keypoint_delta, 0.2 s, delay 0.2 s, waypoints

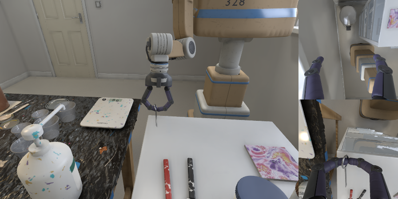R 25 338 509, -3 99 -16, 100 3 -5, 0, tips 0 -8 130, 0 6 131. L 651 98 389, 0 100 0, -99 0 11, 126, tips 0 75 146, 0 -74 147. Camera 514, -1 49 87, 100 1 0

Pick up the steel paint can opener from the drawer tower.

R503504551485483446483490459t500513491i500479483 L501500500
